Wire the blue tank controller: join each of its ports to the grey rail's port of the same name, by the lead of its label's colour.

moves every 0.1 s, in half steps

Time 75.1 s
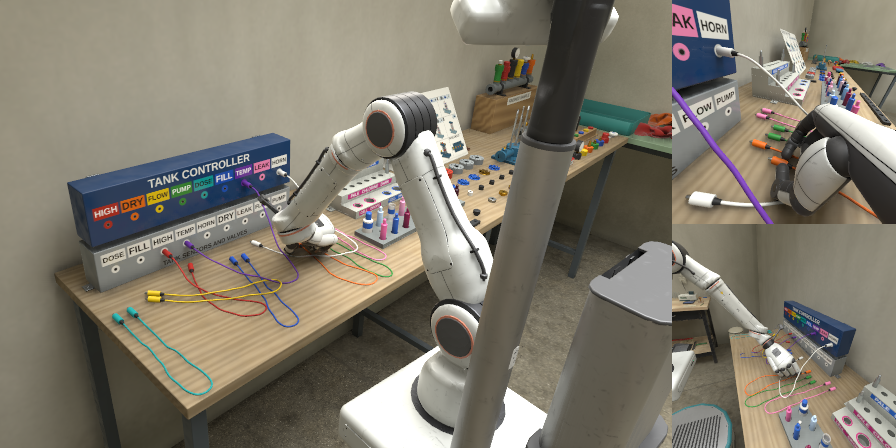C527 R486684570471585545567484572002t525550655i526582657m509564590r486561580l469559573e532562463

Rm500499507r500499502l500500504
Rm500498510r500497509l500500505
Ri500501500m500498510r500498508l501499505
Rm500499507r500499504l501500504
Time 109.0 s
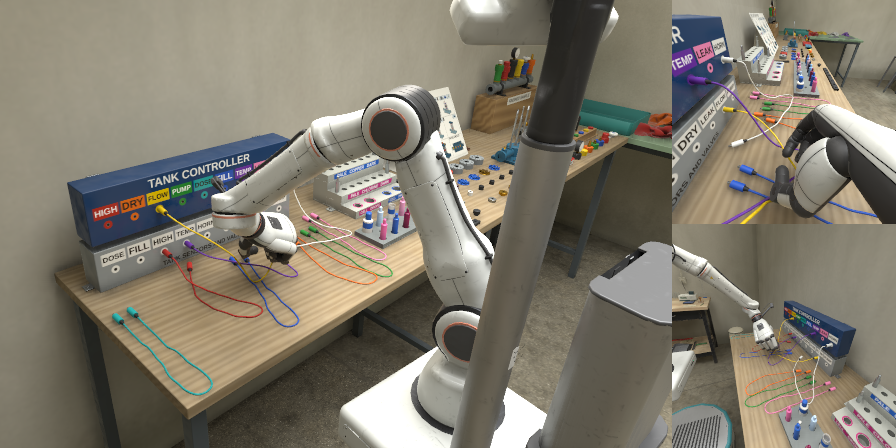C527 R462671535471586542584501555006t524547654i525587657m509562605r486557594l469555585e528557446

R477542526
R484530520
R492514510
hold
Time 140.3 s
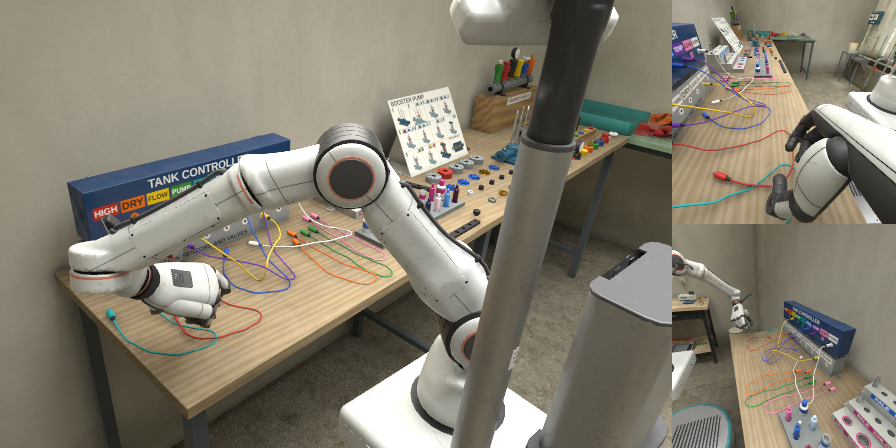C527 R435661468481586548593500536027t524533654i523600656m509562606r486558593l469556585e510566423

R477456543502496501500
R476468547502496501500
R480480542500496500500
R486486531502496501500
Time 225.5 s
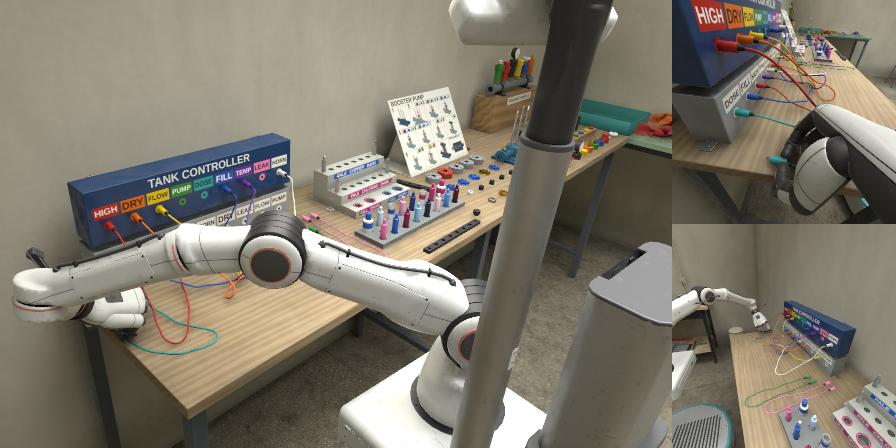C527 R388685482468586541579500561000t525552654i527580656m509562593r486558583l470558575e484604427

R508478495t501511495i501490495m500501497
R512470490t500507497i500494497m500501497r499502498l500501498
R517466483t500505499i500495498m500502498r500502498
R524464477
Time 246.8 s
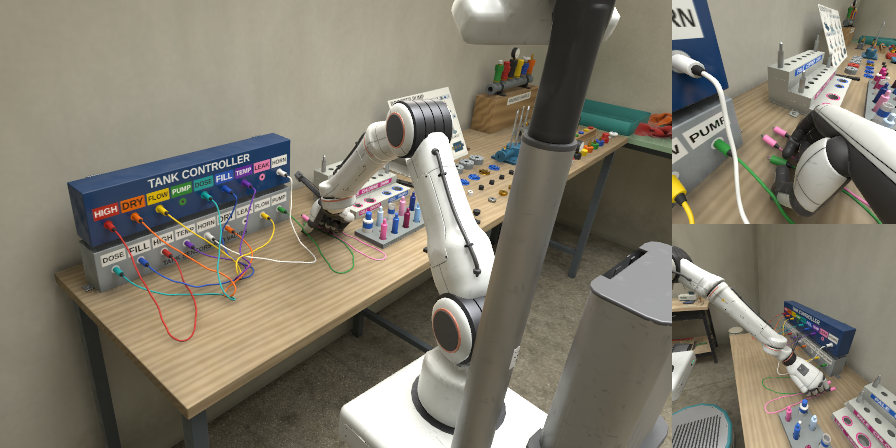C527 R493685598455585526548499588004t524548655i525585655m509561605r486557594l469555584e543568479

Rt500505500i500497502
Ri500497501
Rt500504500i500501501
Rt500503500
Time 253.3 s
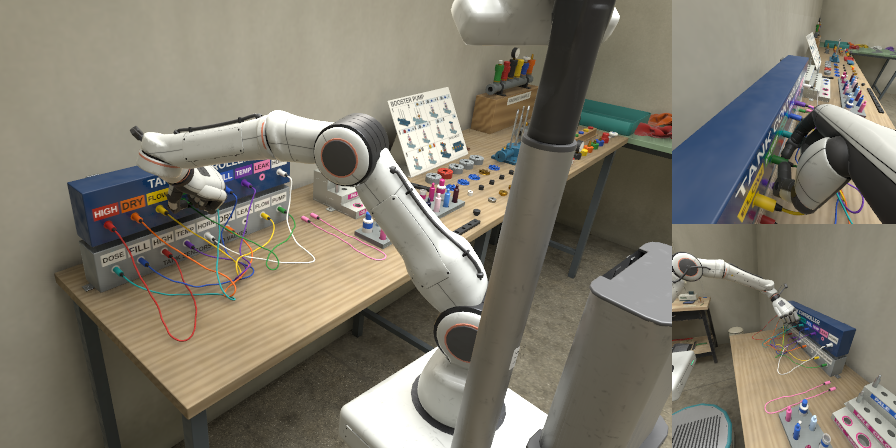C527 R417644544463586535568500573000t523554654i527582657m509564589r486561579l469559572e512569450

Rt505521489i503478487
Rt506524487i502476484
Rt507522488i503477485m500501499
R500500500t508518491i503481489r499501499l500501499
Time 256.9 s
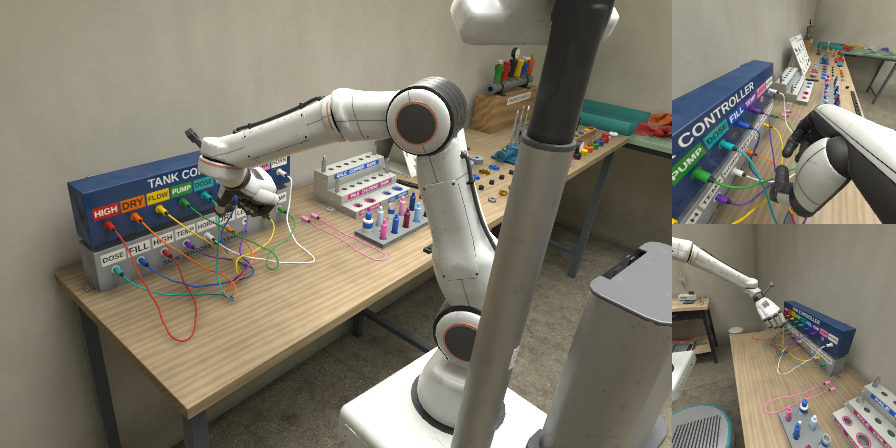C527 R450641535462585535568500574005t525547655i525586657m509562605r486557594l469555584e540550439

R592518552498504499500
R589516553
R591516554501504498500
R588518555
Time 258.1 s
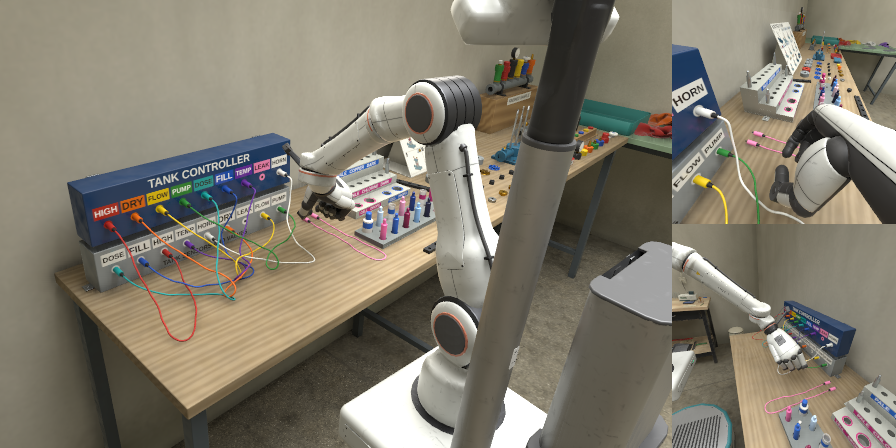C527 R496662578464586536571501571005t525547655i525586657m509562605r486557594l469555584e546553456

R524550584i500499500
R511546579i499500500
R497540570
R491534559504504500500
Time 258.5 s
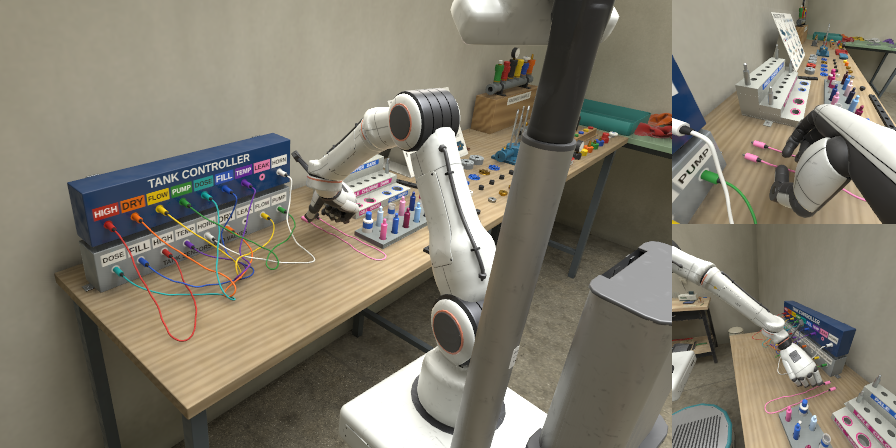C527 R499673595464586536571501570005t525547655i525586657m509562605r486557594l469555584e542562471

R489526545
R491520535
R495510519502500501500
R498502506
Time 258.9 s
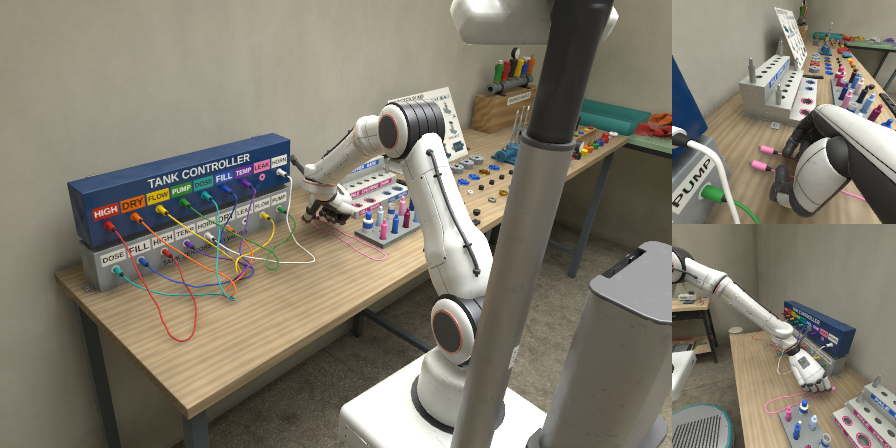C527 R497678603464586537572500569005t525547655i525586657m509562605r486557594l469555584e539568477

hold
hold
hold
hold
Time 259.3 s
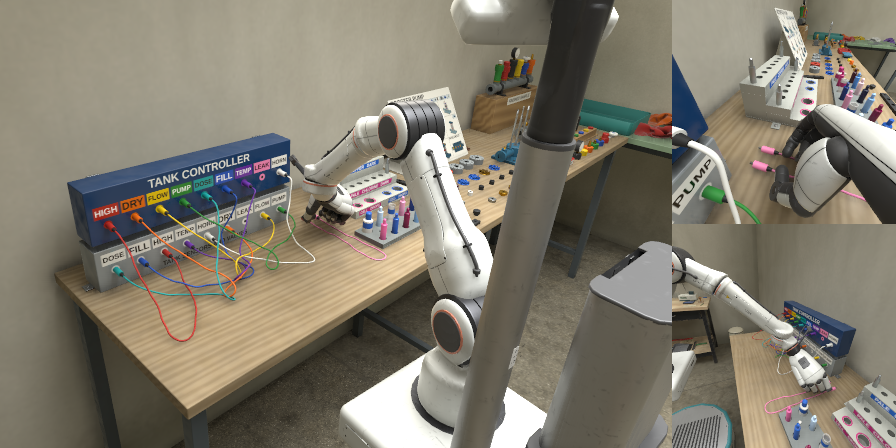C527 R497678603464586537572500569005t525547655i525586657m509562605r486557594l469555584e539568477

R499498497
hold
hold
hold
R491508507t500498500i500501500
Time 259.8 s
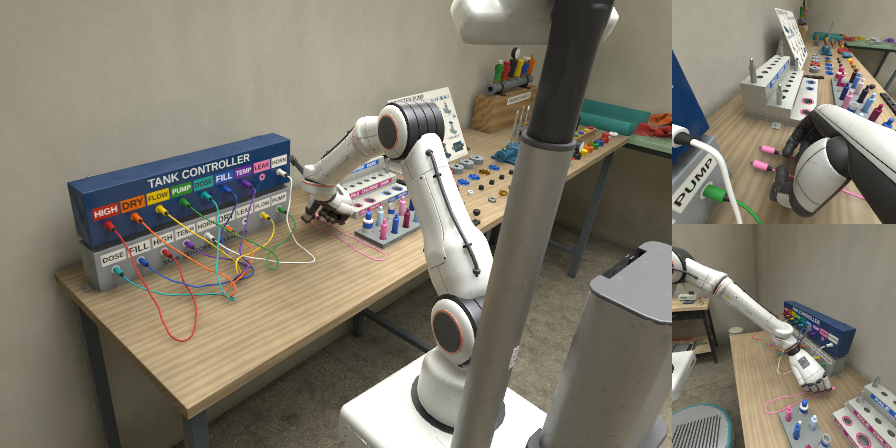C527 R497678603464586537572500569005t525547655i525586657m509562605r486557594l469555584e539568477

R479518516
R478524518
R484522513
R492520505
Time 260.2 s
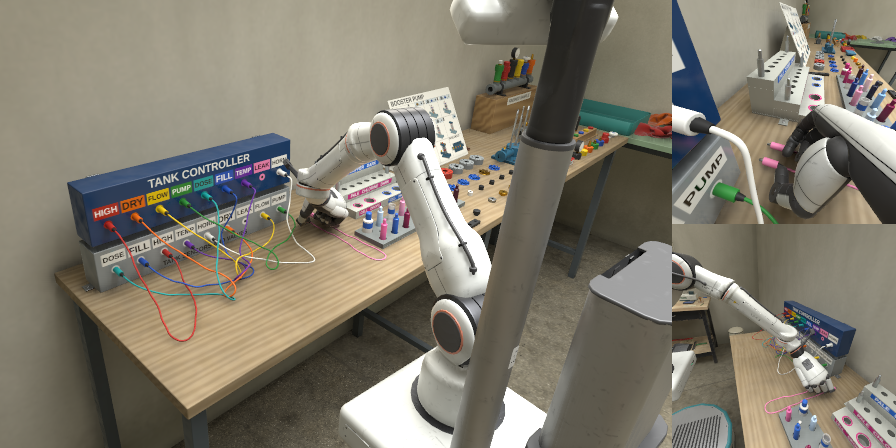C527 R493683607464586537572500569008t525546655i525587657m509562605r486557594l469555584e536573481

R495516502
R497508503
R494506504
R491508507
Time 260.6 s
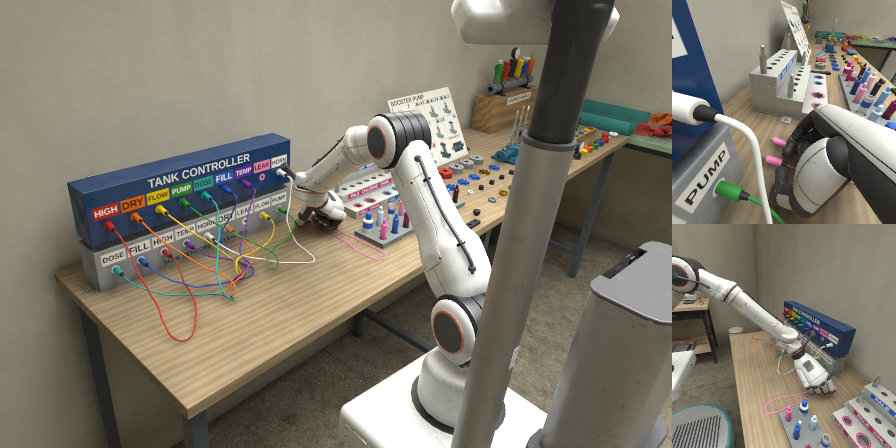C527 R492685608464585538572500569007t525546655i525587656m509562605r486557594l469555584e535575483

R489510511i499501500
R493508506
R497506501
hold
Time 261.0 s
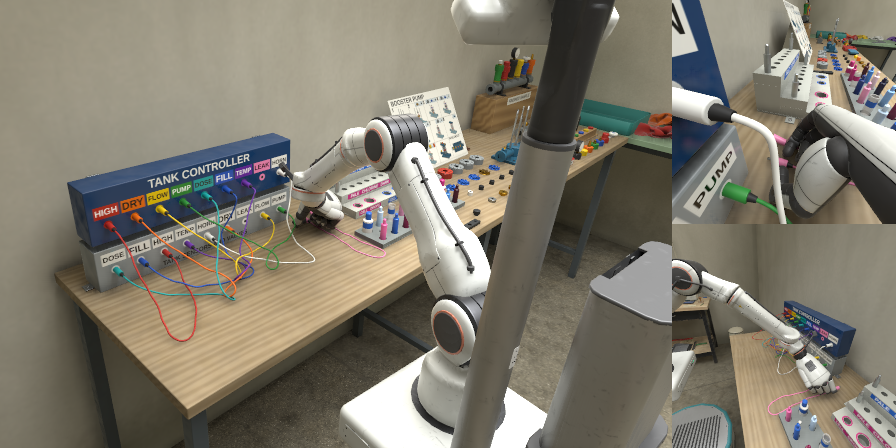C527 R490685609464585538572500569007t525546654i525587656m509562605r486557594l469555584e534577484

Rt499500501
Ri499501501
hold
Rt499500501
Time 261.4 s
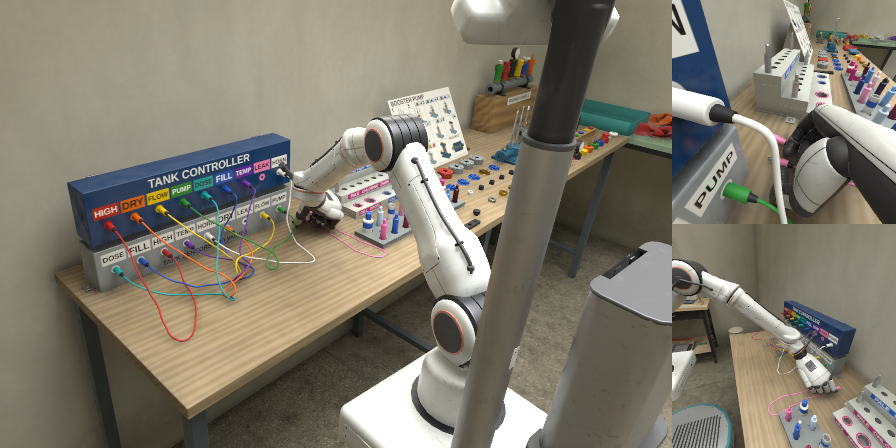C527 R490685609464585538572500569007t525546654i525587656m509562605r486557594l469555584e534577484

Rt500504500i501496500
R501506498
Rt500504500i501495500
Ri500496500
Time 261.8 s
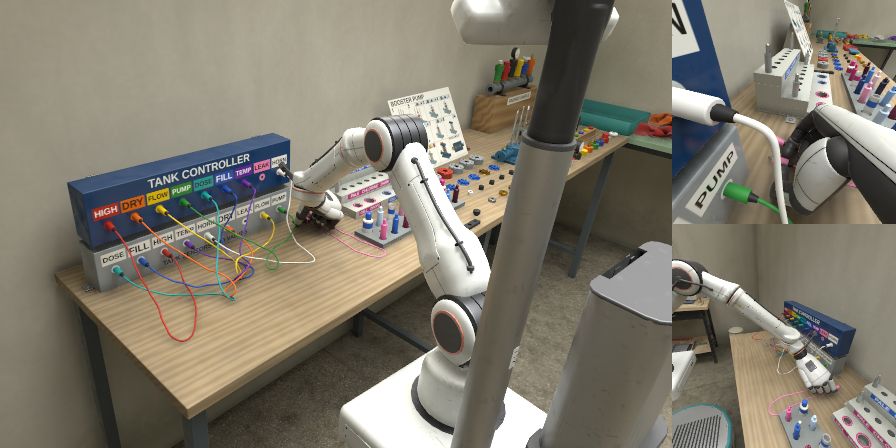C527 R490685609464585538572500569002t525550654i526584656m509562605r486557594l469555584e534577484

Rt499502500i500496500
Rt499498500i499500500
Rt500504498i501495498m500500498r500501498l501500499
Rt501509496i502490495m500500495r500500496l501501496
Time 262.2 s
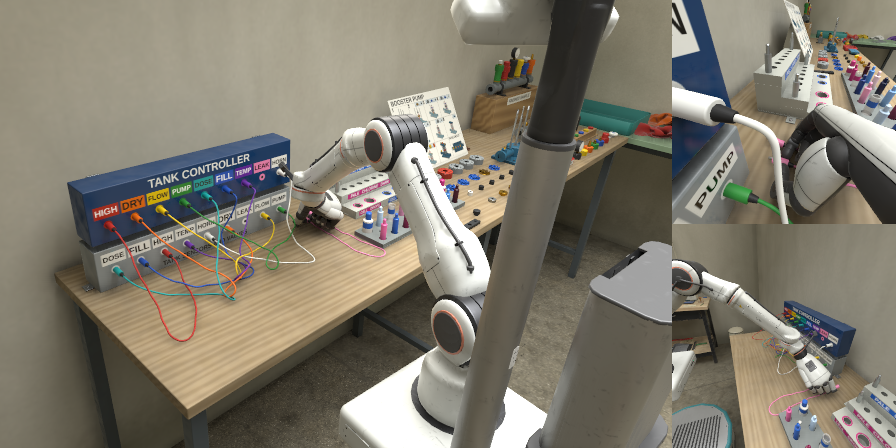C527 R490685610464585538572500569000t525550654i526582656m509562605r486557593l470555584e534577484

Rt501513495i502487494r500500496
Rm500500495r500500496l501501496
Rm500500496r500500496l501501497
Rt501512495m500500496r500500496l501501497
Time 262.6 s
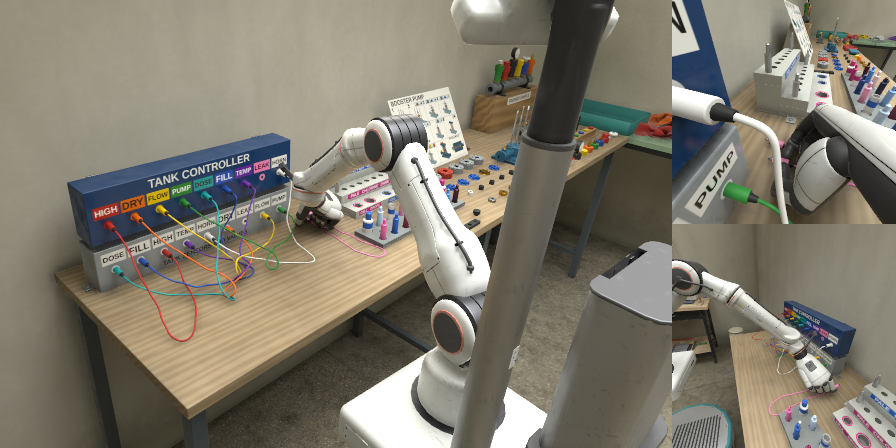C527 R490685610464585538572500569000t525552653i526580656m509562598r486557588l470557579e534577484

Ri502488494m500500496r500501496l500501497
Rm500500496r500501496l500501497
Rm500500496r499501496l500501497
Rm500501496r499501496l500501497
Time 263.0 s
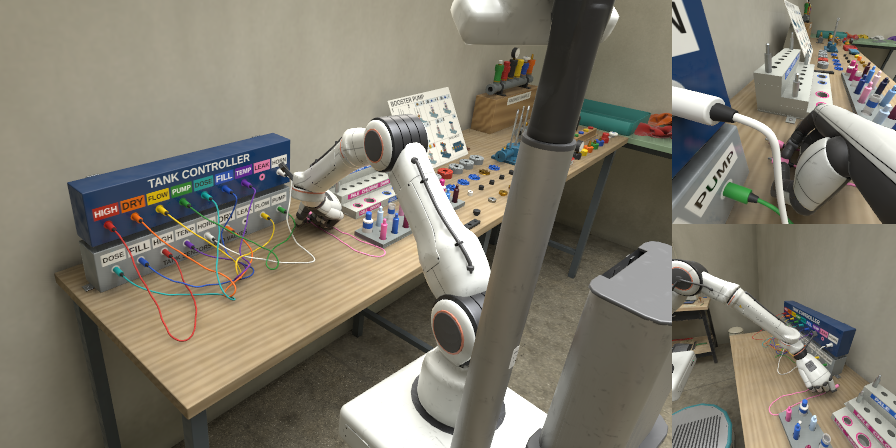C527 R490685610464585538572500569000t525552654i526580656m509562593r486558583l470558575e534577484

R501498496
R504490495m500502498r500502498l500501498
R505480491m500501498
R508470490t501508497i502492497r500502499
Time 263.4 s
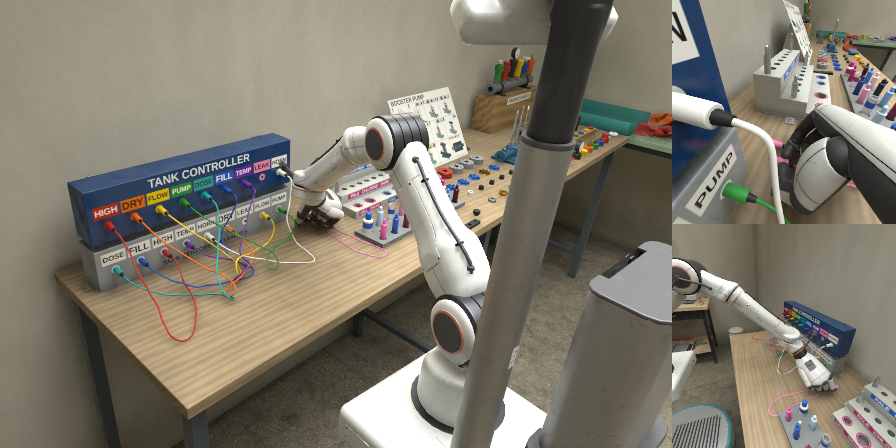C527 R490684609464586537572500569000t525552654i526579656m509564589r486560580l469560572e535575483

R513464483497500501500t500505498i501495498r499502499
R518464475494498504500
R521462467493498506500
R524462458494498504500t501507497i501493496
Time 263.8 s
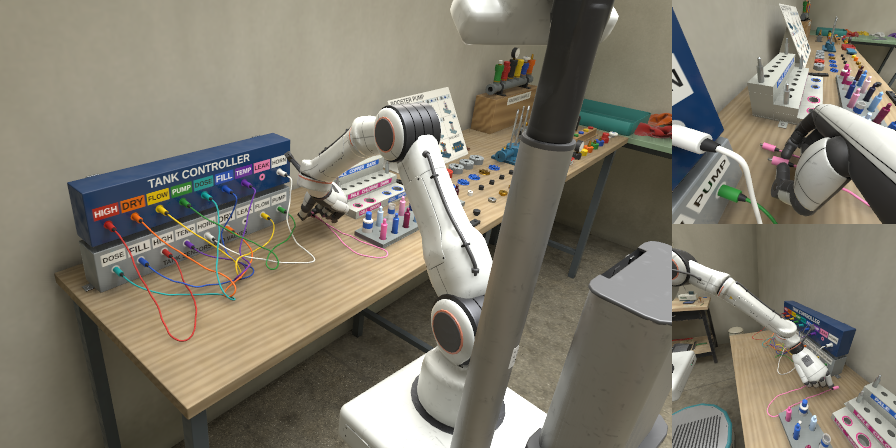C527 R493676604462586535572504570000t525552654i526580657m509564589r485561579l469560572e539569478

R520462448494498504500t501509497i502491496
R511462438494498504500t501510496i502490495
R500462427493498506500t501511495i502489494
R492464420493498506500t502513494i502488493
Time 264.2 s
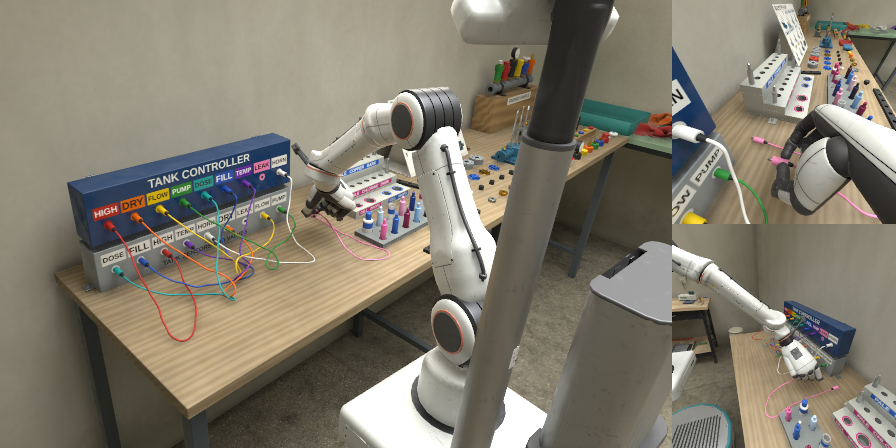C527 R496668591458585531571509570000t524552654i526580657m509564589r485561579l469560572e544559467

R475470418494498504500
R456478419494498504500i502487493
R438492427492498503500
R424504441492496503500
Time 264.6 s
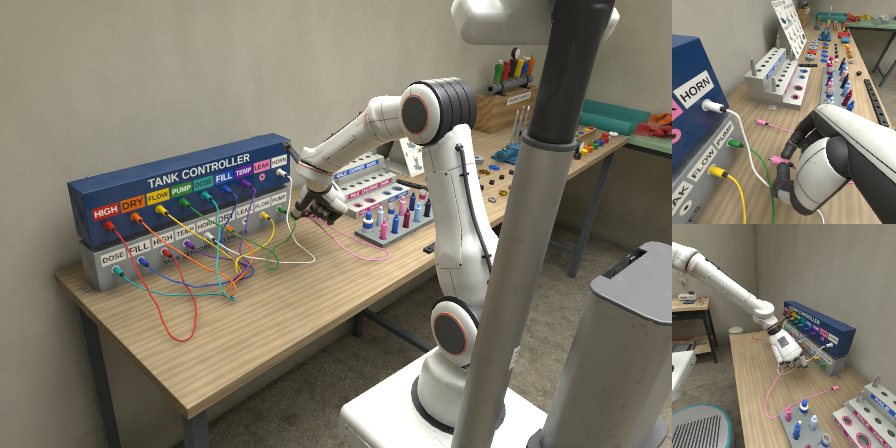C527 R487664573455585528570514570000t525552654i526579656m509564588r485561579l469560572e545554456

R416518466493496506500
R414526491493496506500
R422532509493498506500
R431530519493498506500
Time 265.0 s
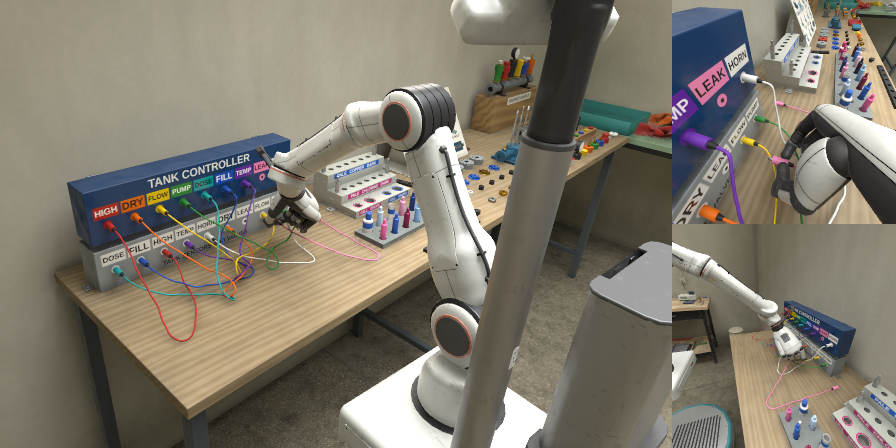C527 R469669570451584524568519571000t525552654i526579656m509564588r485561579l469560572e537558460

R442524519
R450518513499498504500
R460514509
R471510504
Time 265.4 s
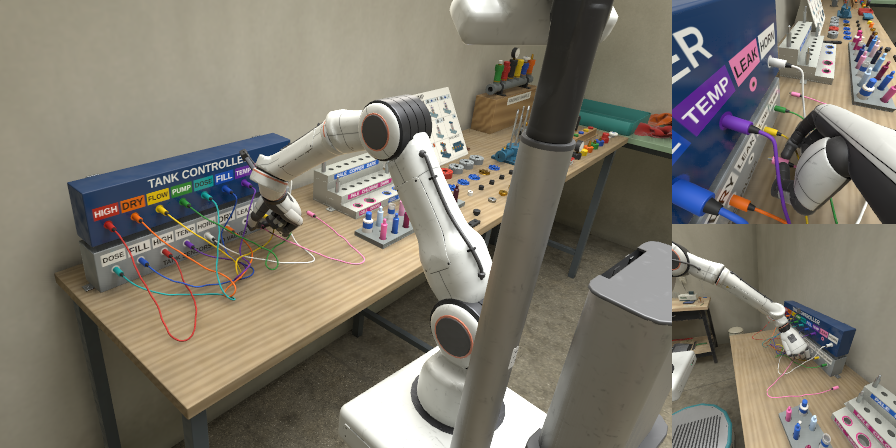C527 R457674573450584521567522571000t525552654i526579656m509564588r485561579l469560572e530564466

R482504502t501511495i502489495
Rt500507497i501493497
Rt500506498i501494498
Ri501493497
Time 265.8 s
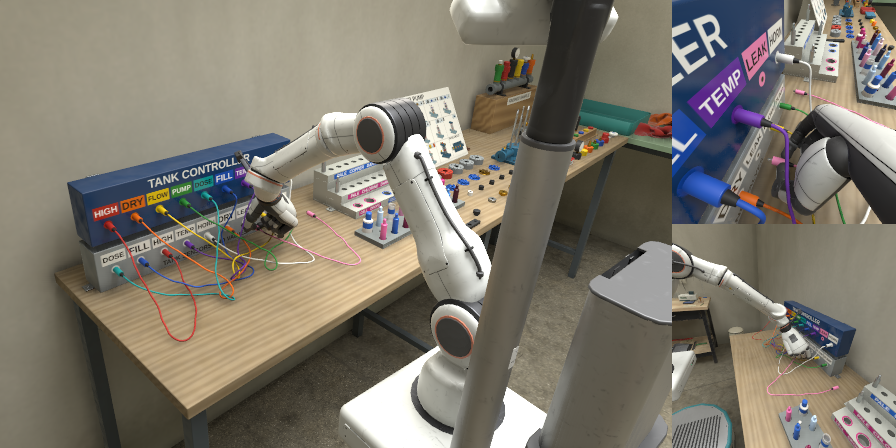C527 R455674574449583521567522571000t524552654i526580657m509564588r485561579l469560572e529566466

hold
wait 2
R502498501
hold
hold
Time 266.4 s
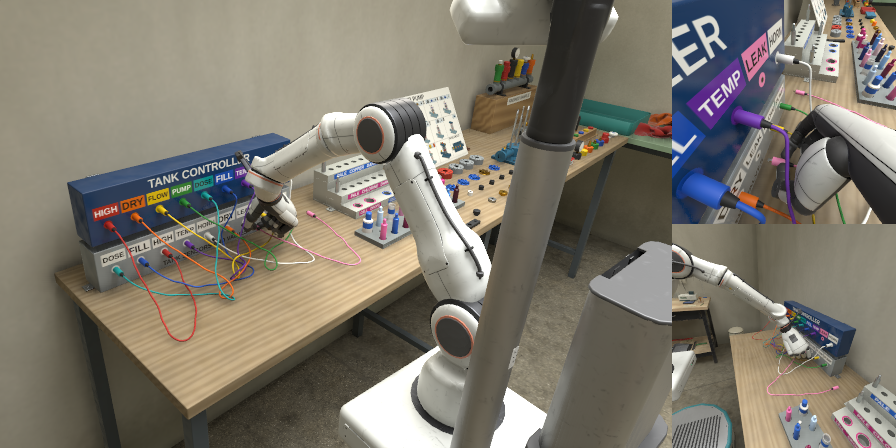C527 R455674574449583522567522571000t524552655i526580657m509564588r485561579l469560572e529566466

R495498509500504500500
R485500516500506500500t502510496i502490495m500500501r500500501l500499501
R484502515t502512495i502488494
R487500512
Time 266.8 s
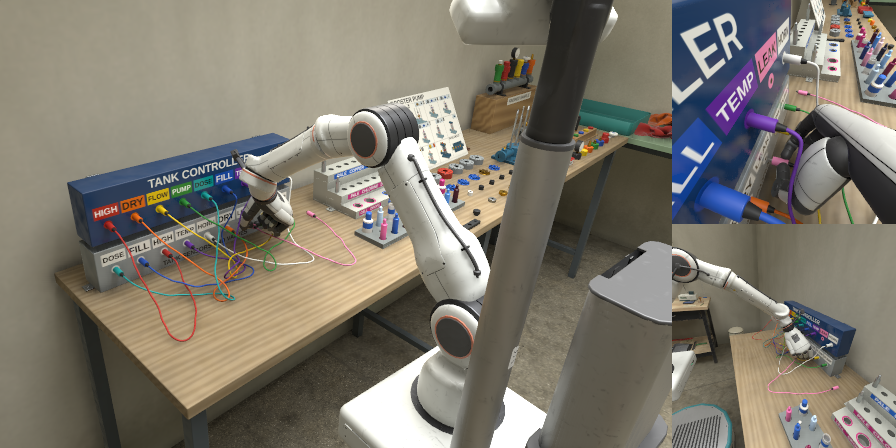C527 R452675577450584523569522569000t524552655i526579657m509564589r486561580l468559573e526568468

R488492510t502512494r500500499l501500500
R486492508
R483492511t503515493i503486492
R481494512t504517492i504483491
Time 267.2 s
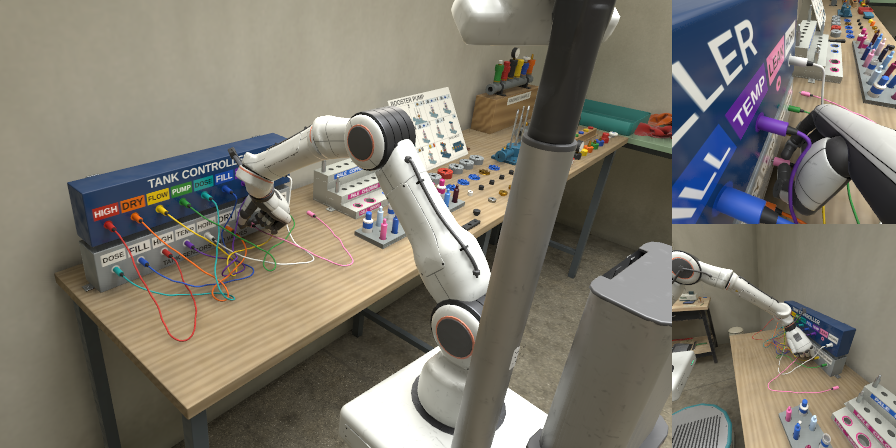C527 R450674579450584523569522569000t521553654i527580657m509564589r486561580l469559573e525570470

R484494509t505519491i504481489
Rt506521489i500478486
Rt507523487i497477485
Rt507525486i503474482
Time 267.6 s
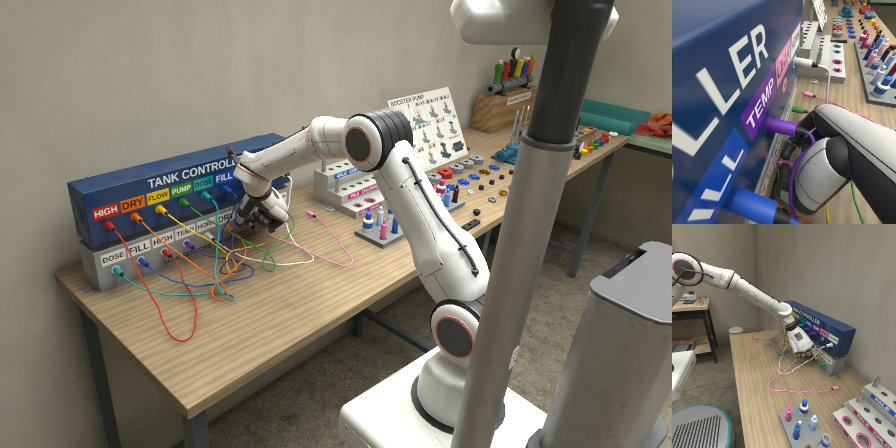C527 R448674580450583524569522569000t521553655i526580658m509564589r486561580l469559573e524571470

R498498499
Ri505474483
R499498497t506519490i503481487m500499503r500499502l501499502
Rt504506496i501494494m500499508r500499505l501497508
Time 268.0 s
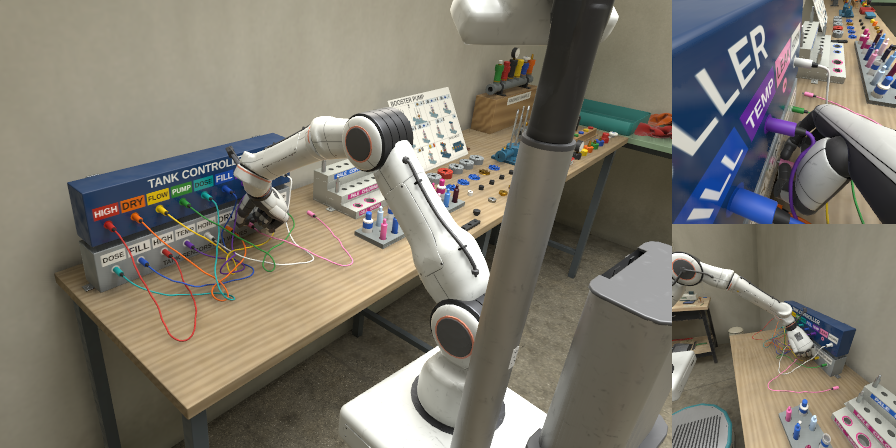C527 R448674580449583523569522569000t521553655i526580658m509563591r486560581l469558574e524571470

R501498496t503497500i499503498m500498514r500497512l501498506
Rt503495500i499504498m500498511l501498509
R511502489i499504500
R520508482498498499500t501496500m500501503r500500503l501499503
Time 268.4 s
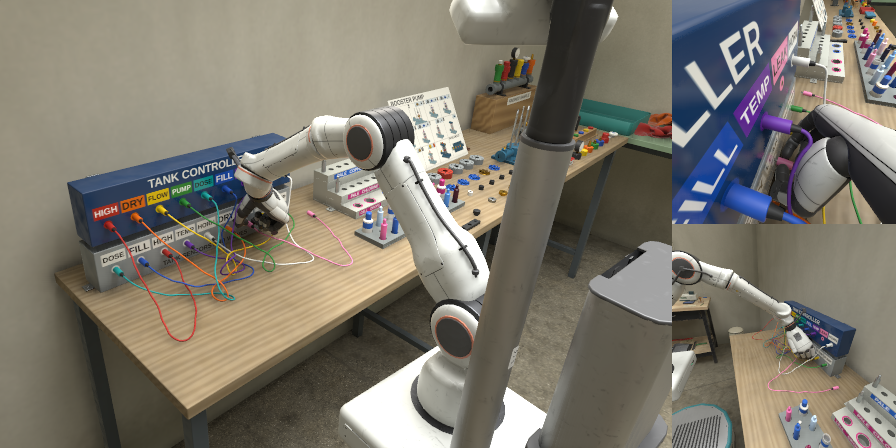C527 R450674578449583523568522570003t524549654i525584656m509561604r486557592l470555584e525570470

R523508479498496499500t501498500l500500501
R522506481498496499500t500499500
R516504487t500501500i500499500
hold
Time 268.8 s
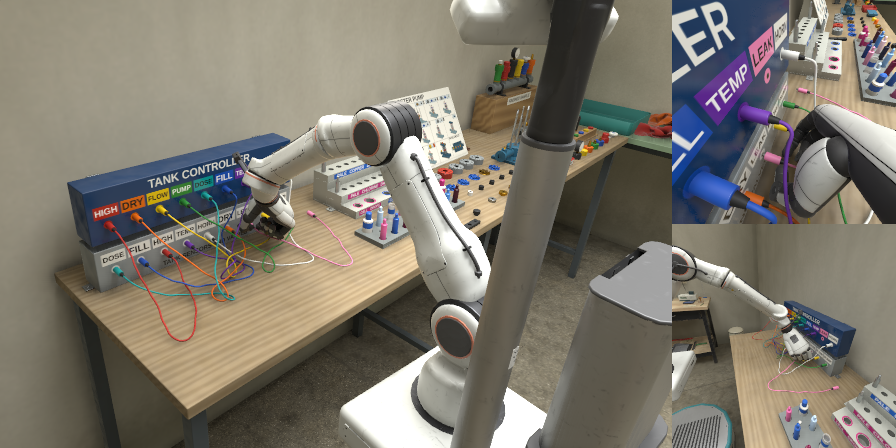C527 R453676575449583521567523571004t525548654i525585657m509562605r486557593l469555584e527567468

hold
Rl501500500
Rt499502500i500497500
Rt499504500i500495500
Rt500504500i501495500
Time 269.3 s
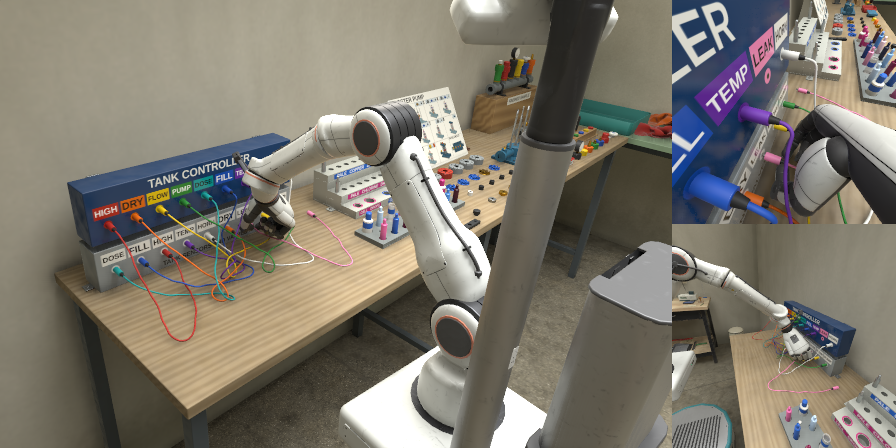C527 R453676575449584521567523571001t524550654i525582657m509562605r486557593l470555584e527567468

Rt500504500i501495500
Rt500503500i501495500
Rt500499500i500499499
Rt501506497i501493496m500500498r500500499l500500499
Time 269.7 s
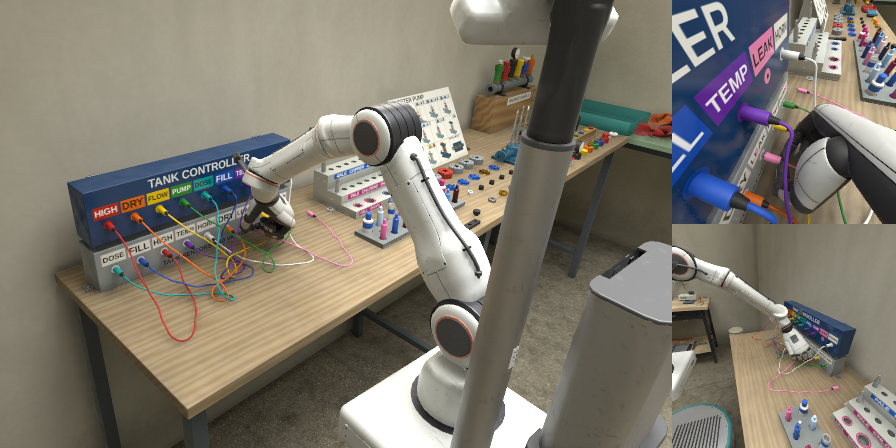C527 R453676575449584521567523571000t524553655i526579657m509562605r486557593l470555584e527567468

Rt502514492i503486491m500499495r500500496l501500496
Rt503521489i504480488
Rm500500495r500500496l501501496
Rt503522487i504478485m500500495r500500496l501501496
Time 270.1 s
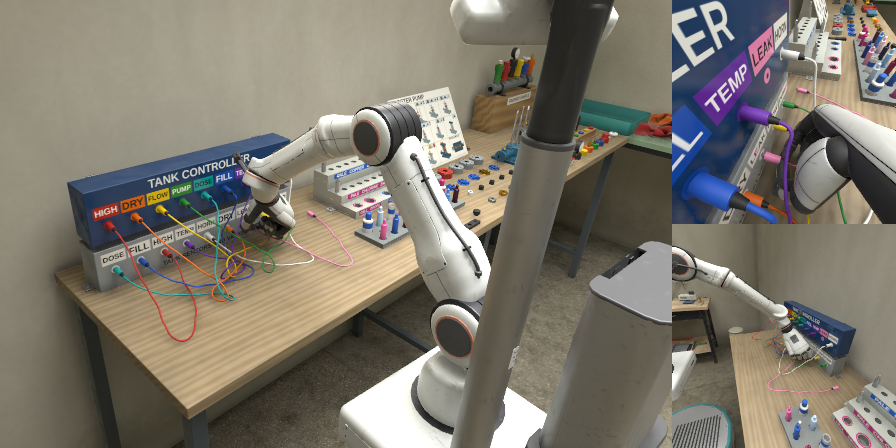C527 R453676575449584521567523571000t524554654i526578657m509561600r486557589l470556580e527567468

Rt503522488i504478486m500500496r500501496
Rt503518490i504482489m500500496r500501496l500501497
Rt502514493i503486492m500500496r500501496l500501497
R502496501t501511495i502488494m500500496r499501496l500501497
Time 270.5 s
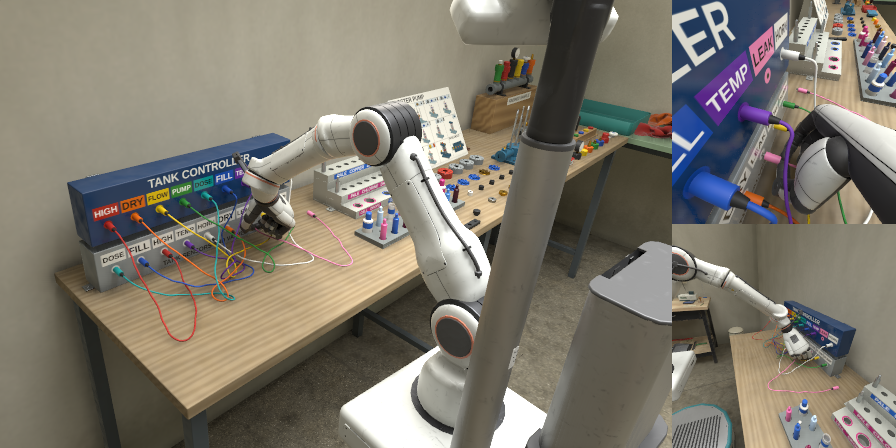C527 R453676575449584521567523571000t524554654i526577657m509562594r486558584l470557576e527567468

R497494503m500500496r499501496l500501497
R492492505t502514493i503486492m500501497
R489492507t503517491i503483490m500502498r500502498l500501498
R486492508502498501500t503519490i503481488l500501499
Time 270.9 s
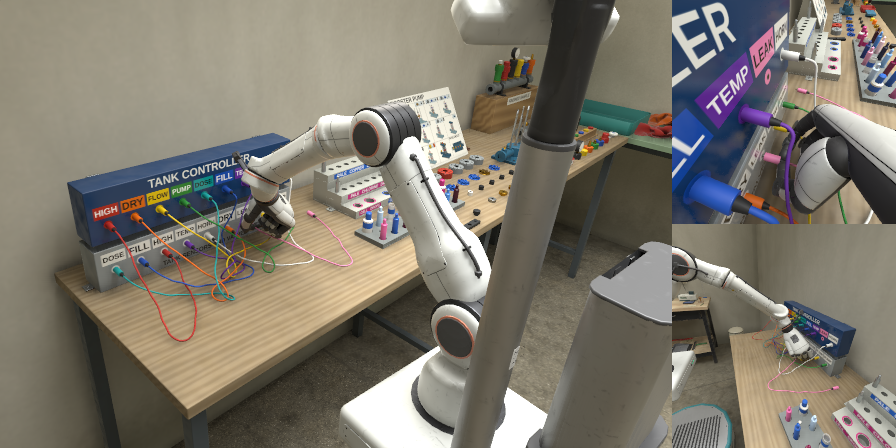C527 R453676575450584521568523570000t524554655i530578658m509563590r486559580l469558573e527568468

R480490507t504521488i501478486m500501499r500502499
R481488506t505523487i502477485
R483492504t506524486i504476485
R485492505i505476485
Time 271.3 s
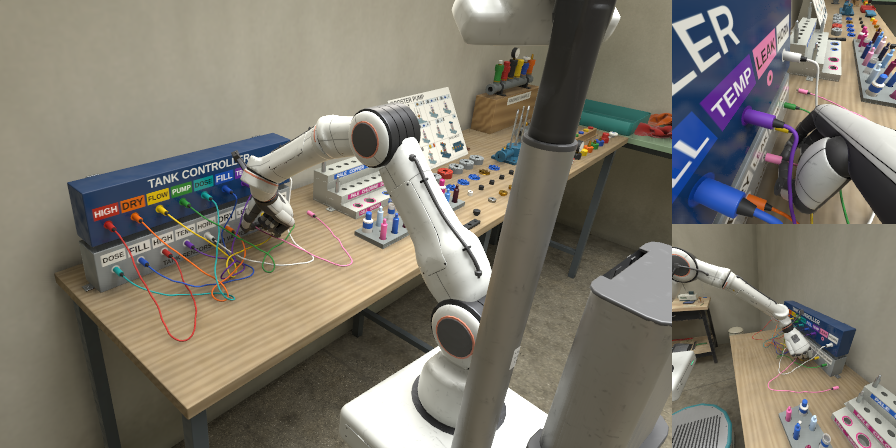C527 R453676576450584521568523570000t521556654i526577656m509564589r486561579l469559572e526568468

hold
hold
R490492498t506520488i504479487m500500501r500500501l500500501
R496492494t505510494i502489493m500501505r500497504l500500504
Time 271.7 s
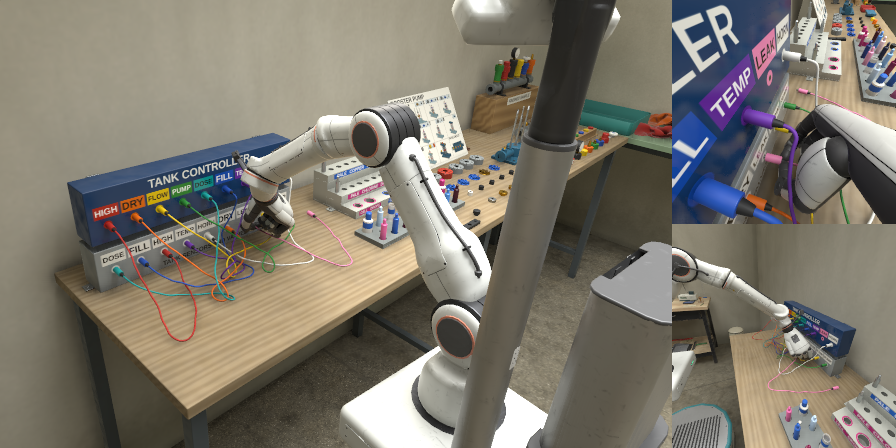C527 R453676576449583522567523570000t522556654i526577656m509564589r486561580l469559572e527568468

R496492494t503498499i500502499m500497511r500498507l501497509
R497492497t502494500i499507500m499498509r500497512l502497509
R503490499t502493501i499507501l501498507
R509492499i499506501m500500503r500499506l501499504
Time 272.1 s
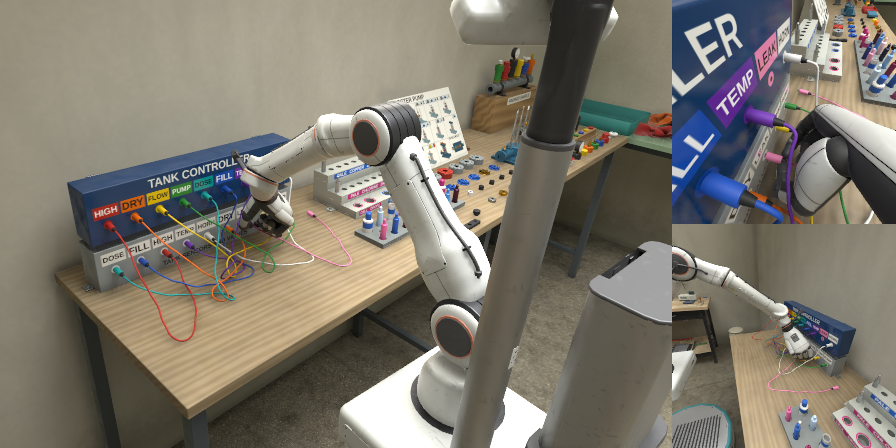C527 R452674575449583522567522571001t524550654i525584656m509562599r486557592l470556582e527567468

R511496500t500498501m500500503
Ri500499500m500500503
R503498499m500500503
Rt500501500m500500503
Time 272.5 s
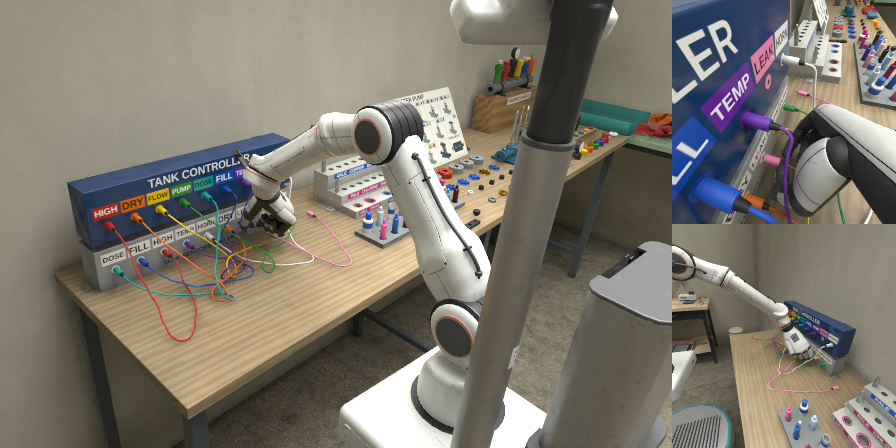C527 R453674575449583521567522571004t525548655i525585657m509561603r486557594l470555584e528567467

Rm500501503
hold
Rt500505500i501495500
hold
Ri501495500
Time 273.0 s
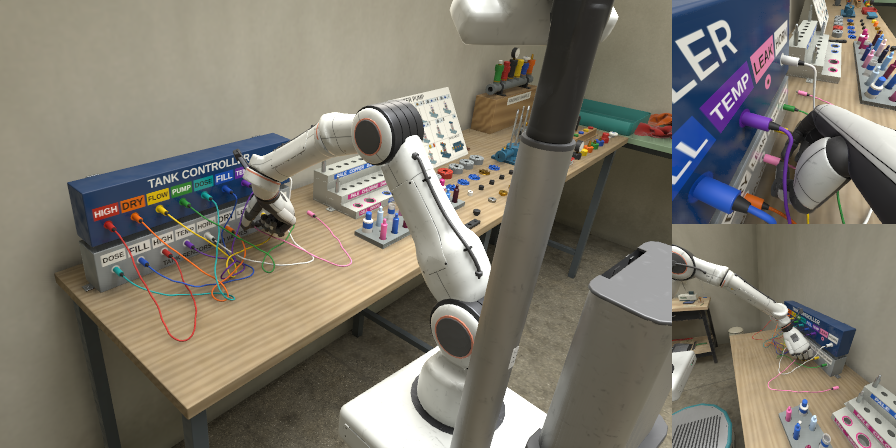C527 R453674575449583521567522571000t525553655i526581657m509562606r486557594l470555584e528567467

Rt499503500i500495500
Rt499503500i500495500
Rt500503497i500495497m500500499
Rt502513492i502487491m500500496r500501497l500501497
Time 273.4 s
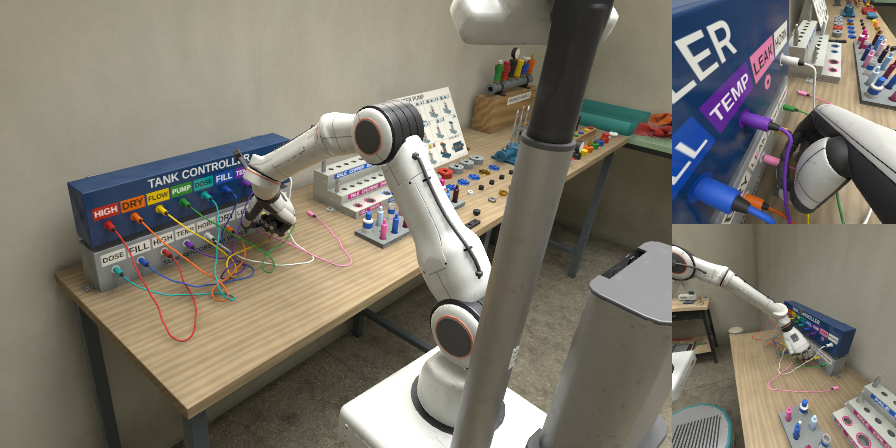C527 R453674575449583521567522571000t524553655i526579658m509562605r486557594l470555584e528567467

Rt504521487i505480485m500499495r500500496l501500496
Rt504524486i505477484m500500495r500500496l501501496
Rt504525486i505476484m500500495r500500496l501501496
Rm500500496r500500496
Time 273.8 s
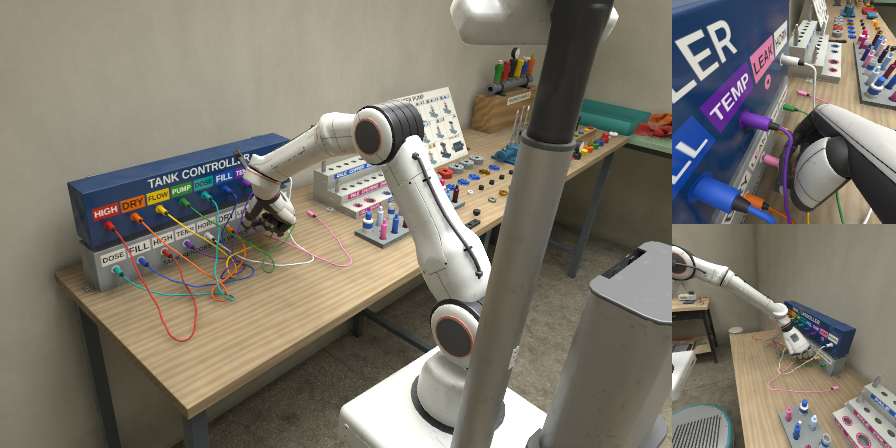C527 R453674575449583521567522571000t525559652i527573654m509562598r486557588l470557579e528567467

Rt504519490i504481489m500500496r500501496l500501497
R501502498t503519490m500500496r500501496l500501497
R501506498i504481488m500500496r499501496l500501497
R498508499t504520489i504481487m500500496r499501496l500501497
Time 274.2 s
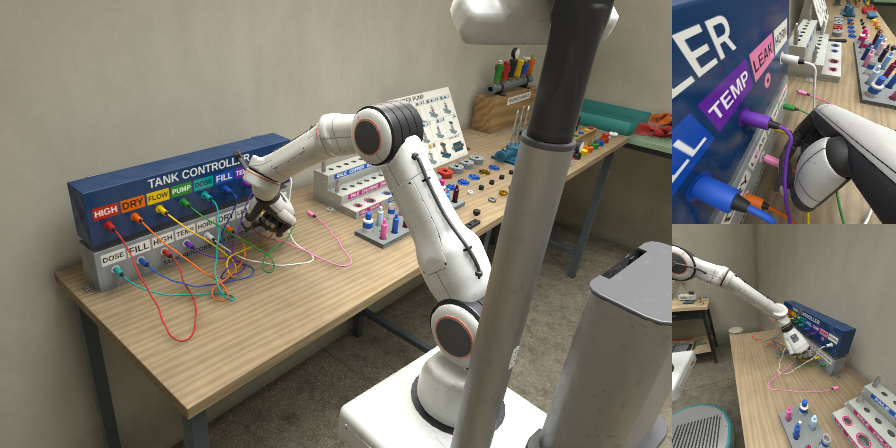C527 R453675575449583521567522571000t524559652i527573655m509562593r486558583l470558575e528567467

R493502502m500501496l500501497
R490498503r500502498l500501498
Rt503518490i503483489m500501497r500502497l500501498
Rt504520489i504481488m500501497l500501498
